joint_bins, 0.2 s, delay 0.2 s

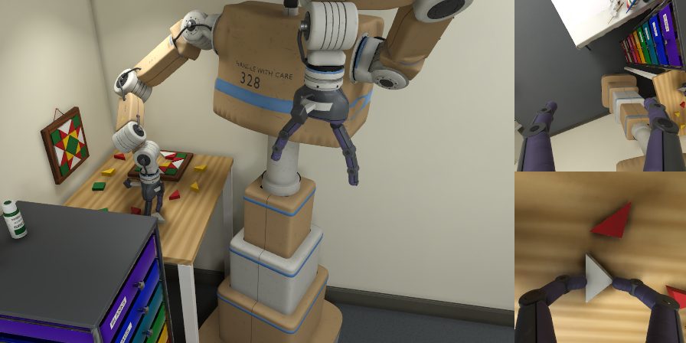R joints 27 49 -64 96 -64 -39 -85, 249 -331 7, 0 0 -100, -92 -39 0, 33, tips 0 -26 130, 0 24 130. L joints 138 22 -122 85 -84 44 -127, 409 258 480, 0 0 -100, 0 -100 0, 126, tips 0 75 146, 0 -74 147. Torso joints 654. Base. Camera 983 475 840, -74 -42 -53, -51 86 3

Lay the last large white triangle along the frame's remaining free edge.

131 136 133 141 115 131 146 36 128 129 128 128 127 129 128 128 128 128 128 128 128 255 128 128 128 128 128 128 128 128 128 128
